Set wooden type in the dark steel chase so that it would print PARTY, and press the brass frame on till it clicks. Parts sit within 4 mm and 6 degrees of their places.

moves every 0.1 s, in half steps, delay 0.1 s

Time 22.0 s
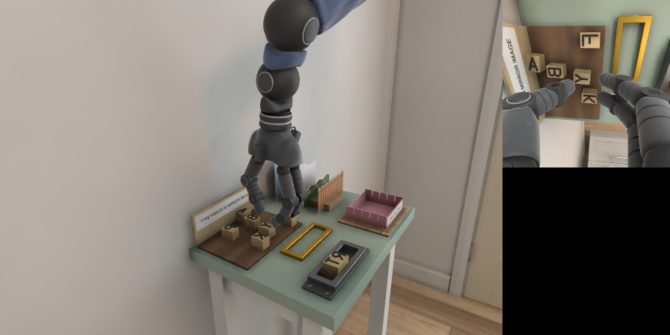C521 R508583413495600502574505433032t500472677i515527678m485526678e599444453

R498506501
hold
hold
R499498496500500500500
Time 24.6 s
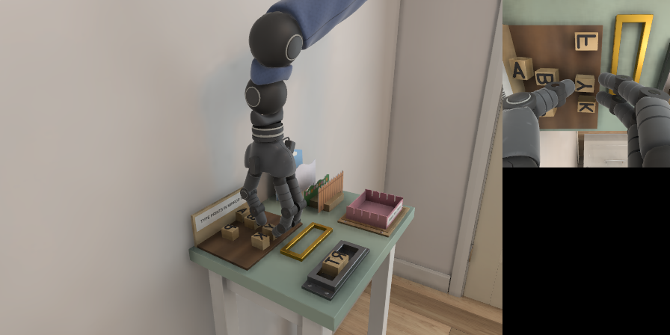C521 R509589412501600500574499433032t500472677i515527678m485526678e594448454

R499506498t500505500i500495500m500496500
R499502498t500505500i500495500
Rt500501500i500499500m500501500
R501500496t500503499i500498499m500498500
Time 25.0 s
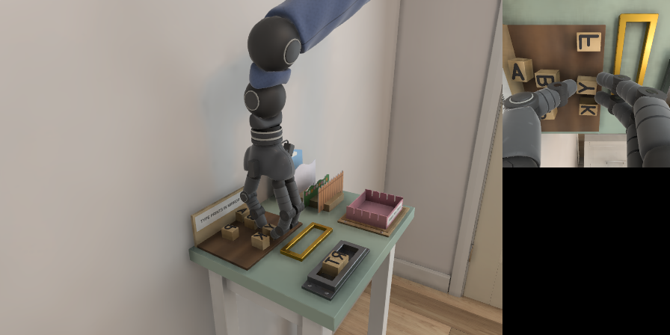C521 R508591413501600500574499433026t500475677i515524678m485524678e593449454

Rt500506498i500496499m500496499
Rt500508497i500494498m500494498
R499496498
R499488498i500494498m500494498
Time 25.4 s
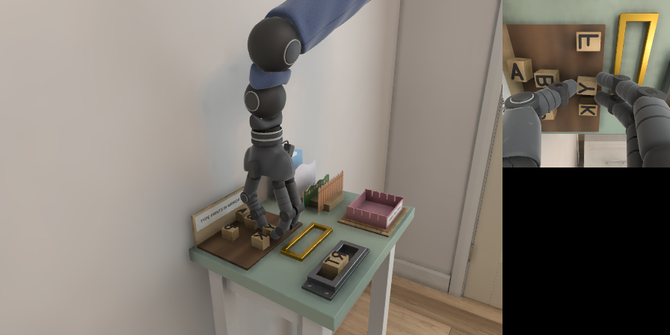C521 R509591413501600500574499433024t500476676i515523678m485524678e593449454

R501480497t500507498e508488497
R501472497e509482495
R501466496501500502500
R502468493503500509500
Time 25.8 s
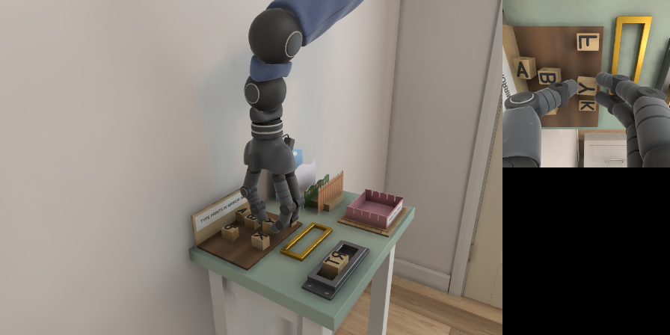C521 R509587413500600500574499433024t500476676i515523678m485524678e595446453

R508476487509500518500
R517480475512498528500
R523480464515498535500
R529482451517498536500e541488509
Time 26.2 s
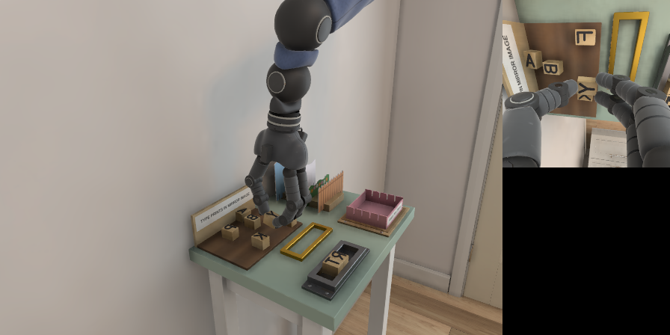C521 R511582409484599506574516434024t500476676i515523678m485524678e602443454

R534486441516496533500e521488499
R538490433511496526500e502488493
R540492433508498516500
R538496433503498501500
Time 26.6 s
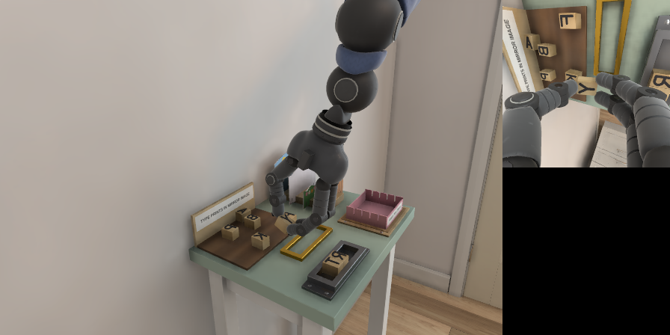C521 R518579397462591516569539439024t500476676i515523678m485524678e607439454

R534500435496496489500
R533502437492496477500e472482474
R529504443489498468500
R521506450485498463500
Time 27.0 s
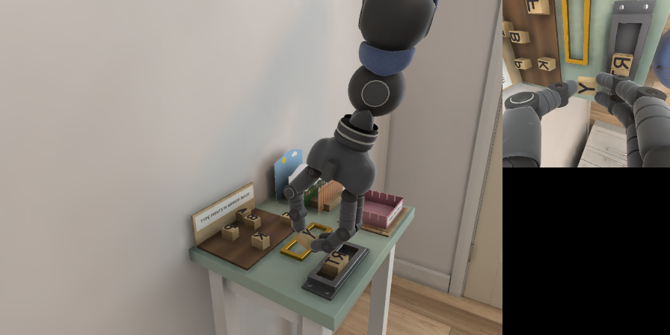C521 R526580384471595512574530439024t500476676i515523678m485524678e599434447

R516510460484498461500
R510514475485498465500
R505514485489498474500
R501512491493500487500e486514503
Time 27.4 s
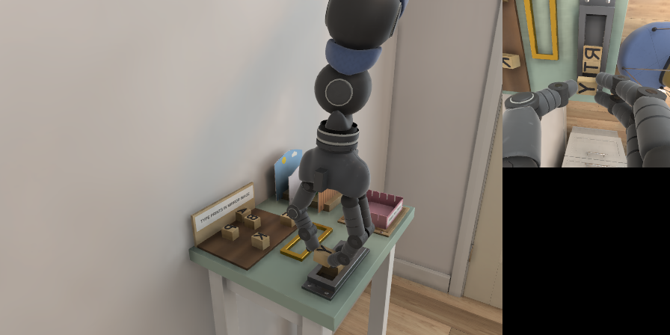C521 R530582376497600502579504439024t500476676i515523678m485524678e592436444

R501508496
R501502497499500498500
hold
hold
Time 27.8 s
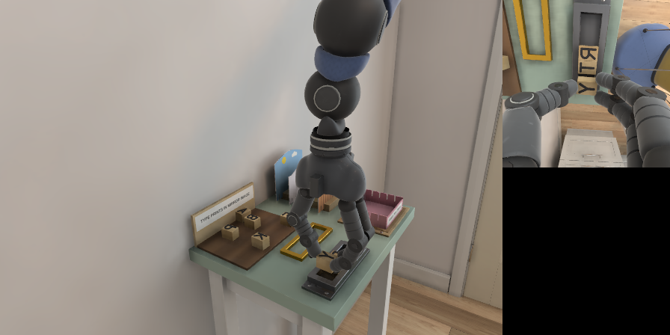C521 R531584376501600500579500439024t500476676i515523678m485524678e590437444

R497500499499498498500
R498502501497494499500
R500504500497496499500
R502506499
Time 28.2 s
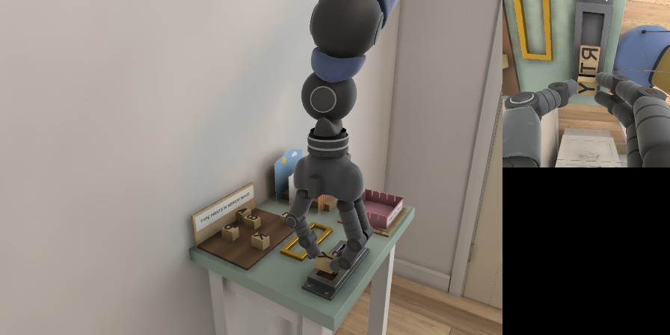C521 R530585376501600499580498441024t500476676i515523678m485524678e590438445

R501508497
R501510497
R502508499
R502506499
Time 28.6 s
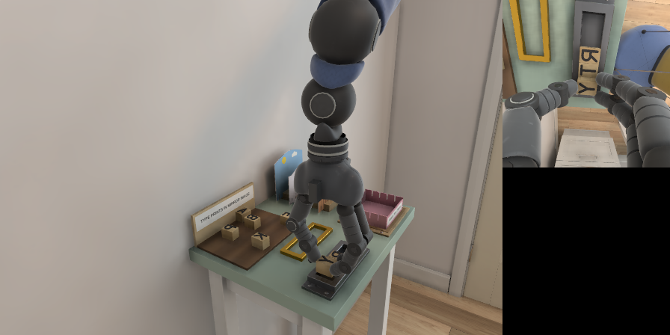C521 R531587377502600499580498440024t500476676i515523678m485524678e589440446

R501504497
R499506498
R499508498
R499508498
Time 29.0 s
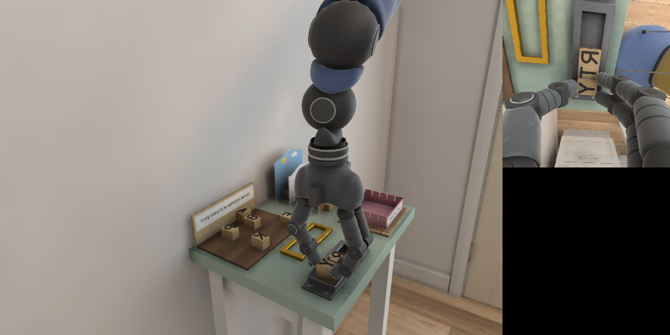C521 R531589377502600499580498440024t500476676i515523678m485524678e588441446

R499506498
R499506498
hold
hold
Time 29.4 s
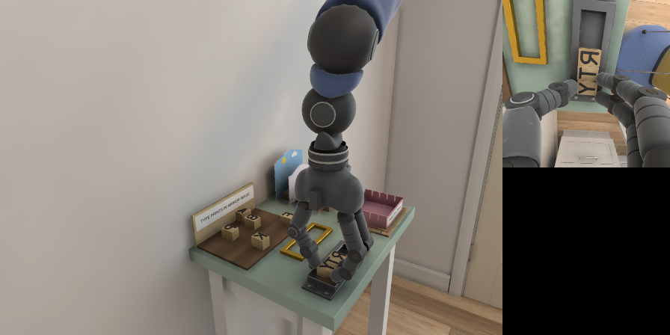C521 R531590377502600499580498440024t500477676i515524678m485524678e587442447

hold
Rt500503499i500496499m500496499
R499502498t500499500i500499500m500499500
Rt500498500i500501500m500501500
R499496498t500497500i500503500m500503500
R499482498
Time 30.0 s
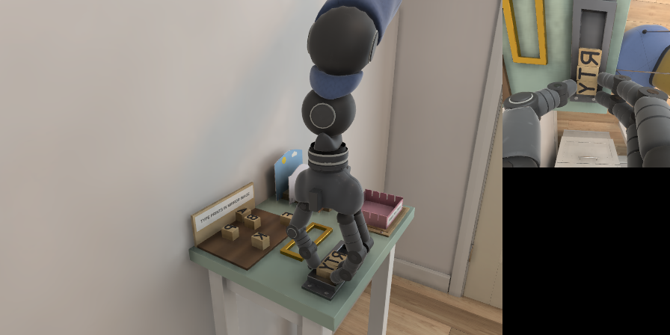C521 R531590377502600499580498440027t500475676i515525678m485525678e587443447

R499470498501500502500t500501500i500501500m500501500e520478497
R499468503503504509500t500491500i500508500m500508500
R494474508508512516500t500489500i500510500m500510500
R486480520511524526500t500489500
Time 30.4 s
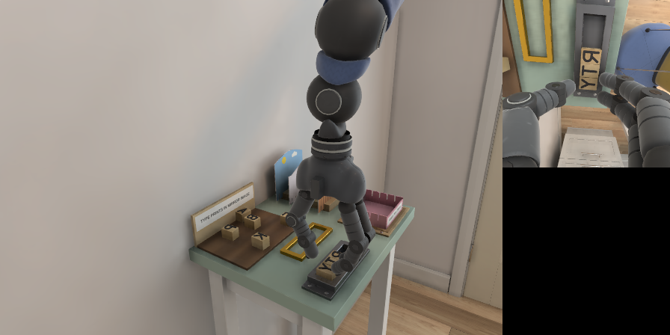C521 R531585378497600500579503438037t500470676i515530678m485530678e591439446

R479482531512534534500
R471482544508544540500
R464484555505550543500e538508525
R458488566500552540500e537516527
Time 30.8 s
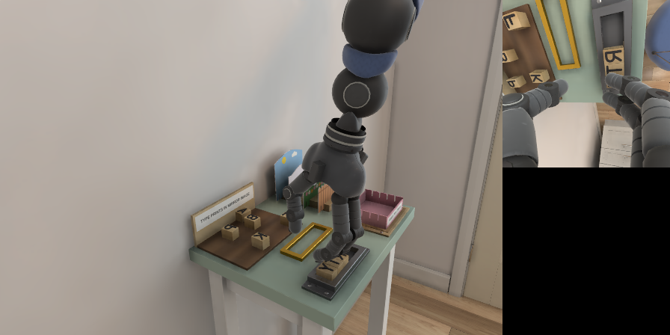C521 R524581386473596511554525420052t500462676i515537678m485537678e598437449

R451490572494552536500e540528535
R447492578488552526500e541536538
R445494579483552517500e536536536
R445498579477552506500e527532529
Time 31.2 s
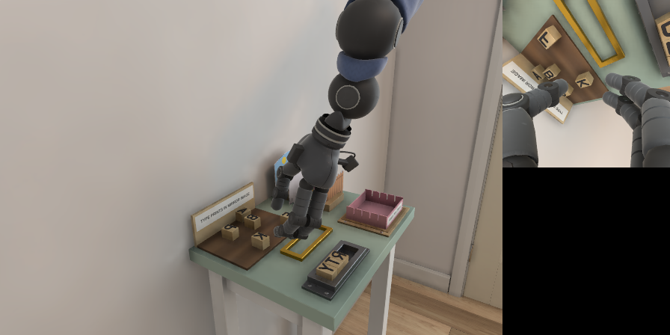C521 R513580403459589519513526404052t500462676i515537678m485537678e605442455

R446500576473550497500e514528521
R447502572472552487500e494526513
R451504566472552480500e472526504
R459510553474546475500e456524496
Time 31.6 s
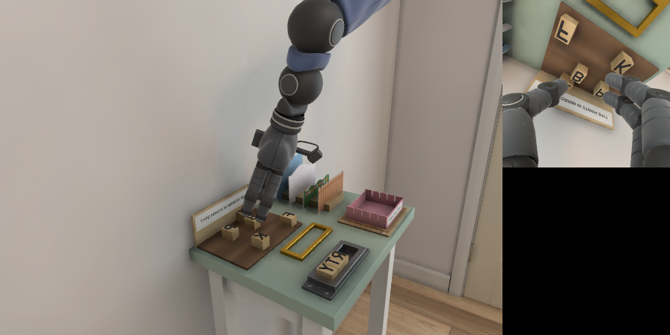C521 R501581420471595514474507404052t500462676i515537678m485537678e607447459

R469512539480538473500
R479512524485528476500
R488512513490516482500
R496508506497508491500
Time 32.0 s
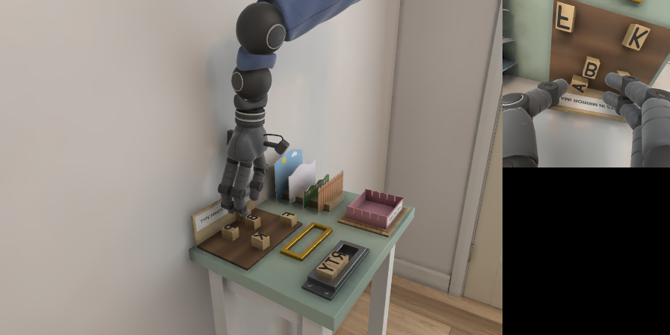C521 R496584428492600505451500413052t500462676i515537678m485537678e597452457

R500506500
hold
hold
hold
R496502499
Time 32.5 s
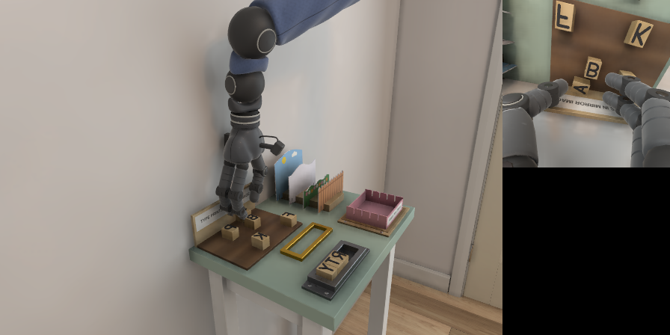C521 R495586428495600504449501414052t500462676i515537678m485537678e594453456

R492504503
R494506502
R497508499
R499512496
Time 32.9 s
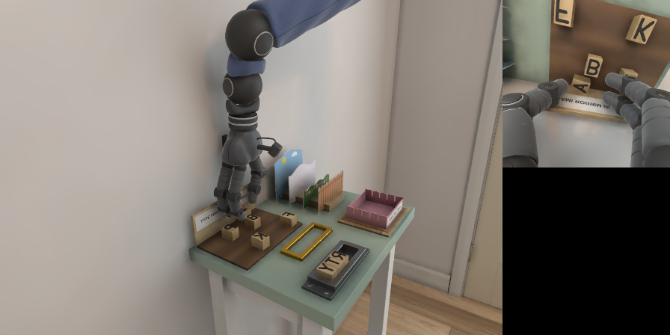C521 R494587429495600504449501414052t500462676i515537678m485537678e593454456

R501516496
R501516497
R499512498t500504500i500496500m500496500
R498506494t500507500i500494500m500494500
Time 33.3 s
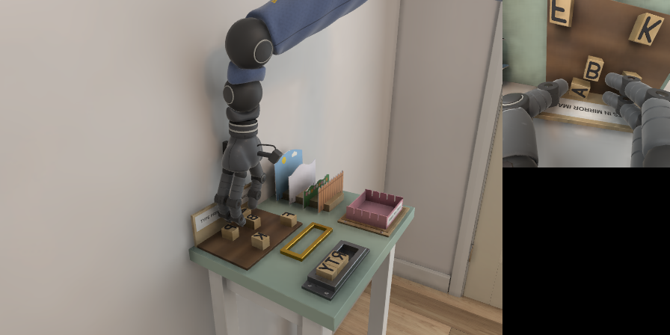C521 R494591429495600504449501414052t500462676i515537678m485537678e592457457

R497500492t500503500i500498500m500498500
R497496491t500502500i500498500m500498500
R497496491t500505500i500496500m500495500
R497498492t500505500m500495500
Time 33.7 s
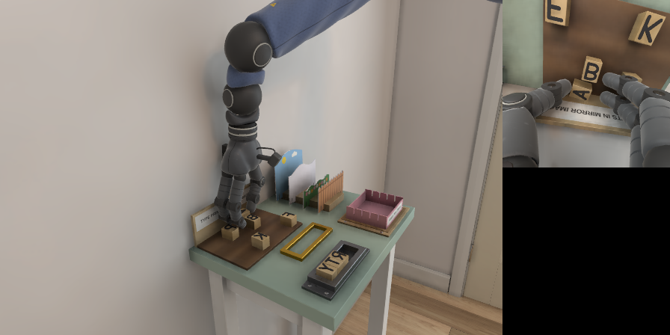C521 R494591428495600504449501414044t500466676i515533678m485533678e591457457

R497498492t500505500i500496500m500495500
R497498492t500501500i500500501m500500501
R497498492t500503500i500498500m500498500
Rt500501500i500497500
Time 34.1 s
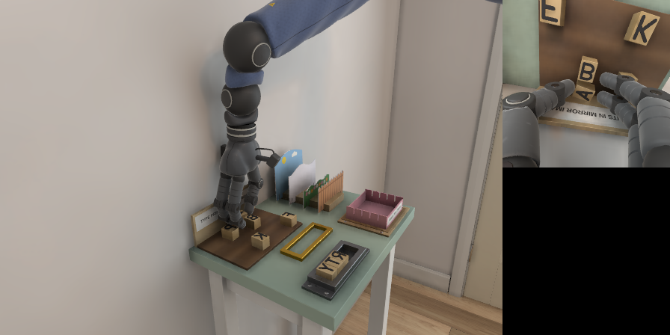C521 R493592427495600504449501414034t500472676i515529678m485528678e590457456

Rt500502499i500498499m500497499
Rt500499500i500498500m500499500
hold
Rt500503500i500497500m500497500
R499496496500504500500t500504500i500495500m500495500e497500499
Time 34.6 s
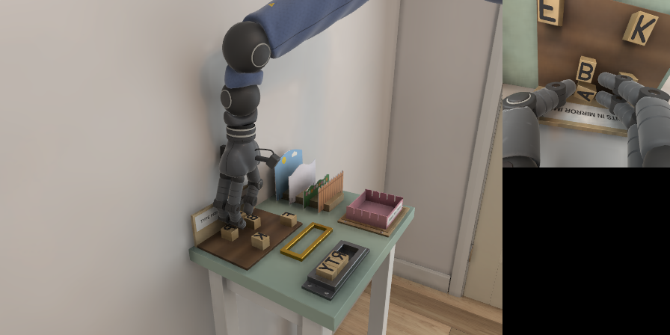C521 R493592427495600504449501414031t500473676i515526678m485526678e590457456

R499496496500506500500e497500499
R501496496500504500500t500499500i500501500m500500499
R501498497t500502499i500500499m500498499
Rt500505498i500498499m500496499
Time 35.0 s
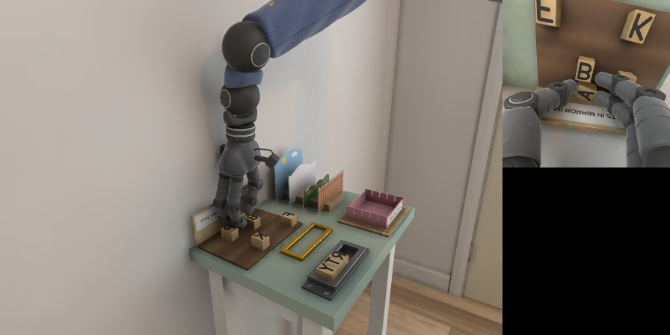C521 R493591426495600504447501415025t500475676i515522678m485524678e590457456

Rt500507498i500496499m500495499
Ri500496499
R501494496i500497499m500494498
R502490495t500505499i500497500m500493498
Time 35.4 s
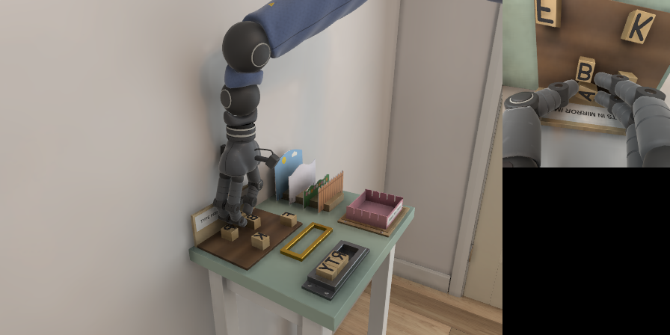C521 R493591427495600504447501415022t500478675i515520677m485524678e590457456

R502470495
R502452495
R506456494505494507500t500506499m500492498
R513468489509484514500
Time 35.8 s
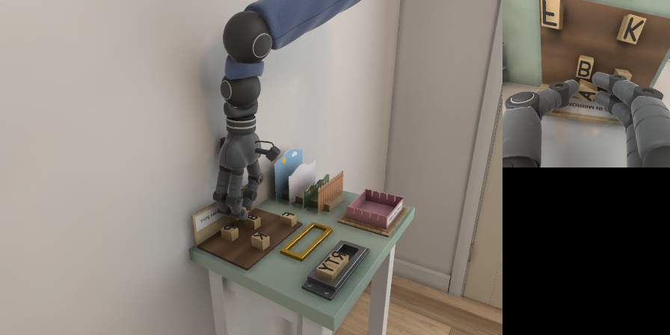C521 R493586426495600504447501415020t500478676i515518677m485524678e592454455

R526478482516472520500e551476512
R537480472521458524500t500506498i500498500m500490498e564474513
R549482464526446525500e569478514
R560486455531438521500
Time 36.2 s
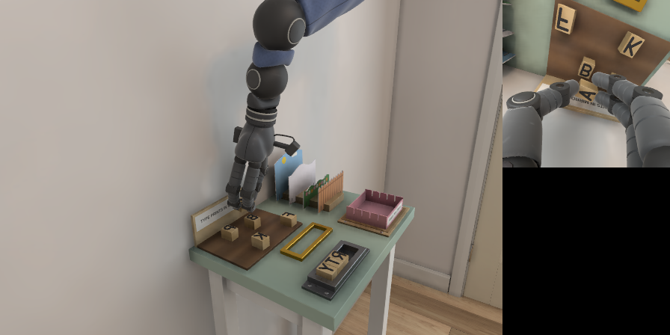C521 R498581423479597512466504406019t500478676i515517677m485524678e603448457

R569488450533434516500
R574492446531434508500m500492498e557490512
R575494443527436499500t500504499i500501500
R575496443526436489500t500503499i500502500m500493498
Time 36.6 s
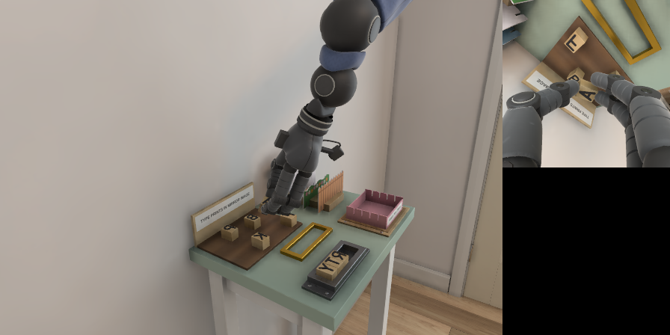C521 R513578413459589518512525404018t500478676i515515677m485524679e616443459

R574502444520436478500e529490503
R572504447513434470500t500503499i500502500e527488499
R564506452504434464500t500504499i500501500m500492497e525492499
R557508456499432460500t500505498i500499500m500491497e515496501
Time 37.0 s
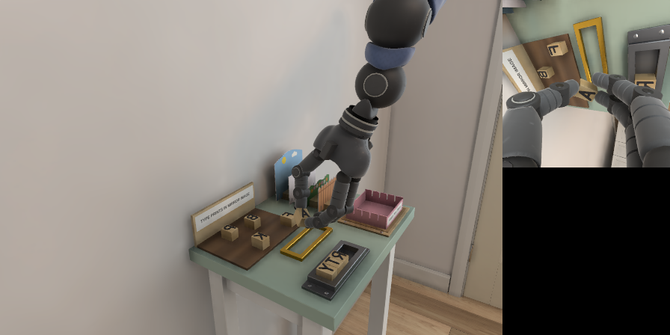C521 R529578401462592512559534427020t500478676i515517677m485524679e621440459

R545512465493440462500t500507498i500498500m500490497e499504503
R533514473490450465500e486508503
R521516482487464471500
R511516488490478478500t500506498m500491498
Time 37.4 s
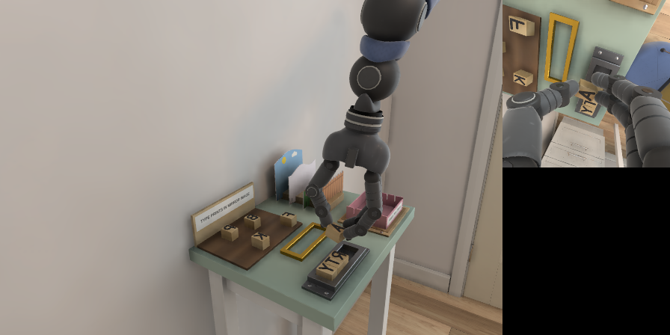C521 R541581394486599497591512462019t500478676i515516677m485523679e621439458

R504512494t500505498m500492498
R501506497499498496500t500504499i500501500
R501502497t500503499i500502500m500493498
hold
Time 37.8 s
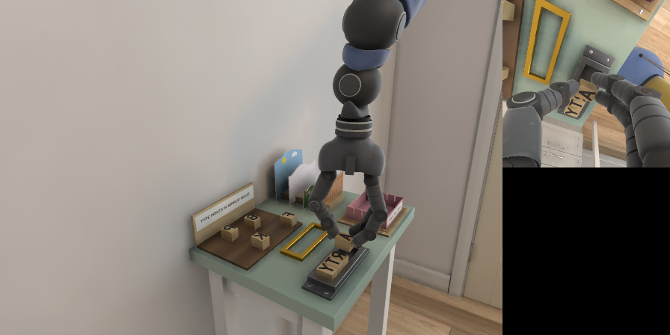C521 R543584392496600492596501471019t500478676i515516677m485524679e618441459

hold
Rm500492497
Rt500505498i500499500m500491497
R499502496497500497500t500506498
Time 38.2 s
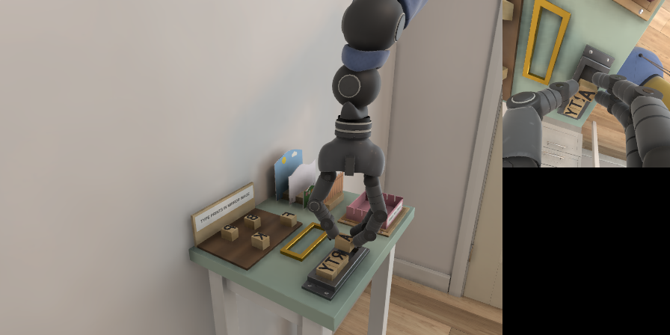C521 R543585392496600492596501471020t500477677i515518677m485523678e617441459

R497506497495498493500t500507498i500498500
R497512499m500491497
R497514499
R501512497
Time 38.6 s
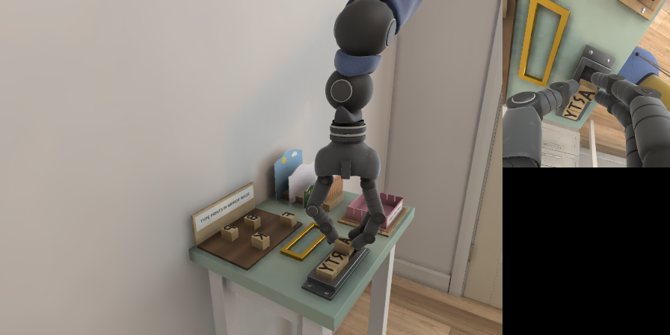C521 R542587392499599489596498472019t500478676i515516677m485523678e615443459

R501510496t500505498m500492498
R499510496i500501500
R499510496t500504499m500493498
R498504494i500502500
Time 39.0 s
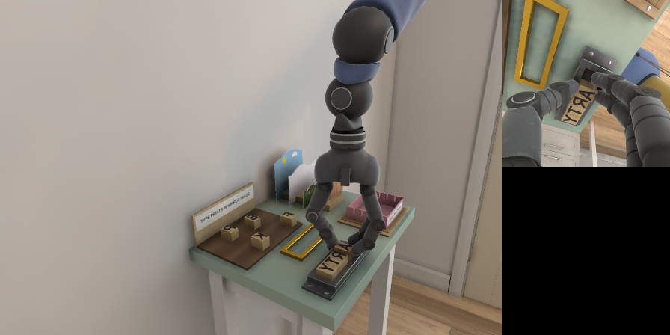C521 R542590392499599489596498472019t500478676i515516677m485524679e614445460

R497498492i500501500m500492498
Rt500505498
R499498496t500506498i500499500m500491497
hold
